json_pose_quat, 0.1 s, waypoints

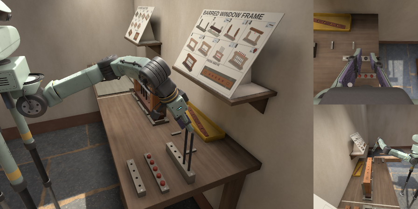R 756 -391 234, 50 1 -87, 1 -100 0, 22. Base. Camera 444 -871 622, 33 81 -48, 93 -38 0
{"arm": {"position": [0.756, -0.391, 0.234], "rotation": [0.002, -0.966, -0.003, -0.259], "gripper": 0.022}, "base": [0.000, 0.000, 0.000]}

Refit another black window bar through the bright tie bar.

{"arm": {"position": [0.756, -0.391, 0.236], "gripper": 0.000}, "base": [0.000, 0.000, 0.001]}
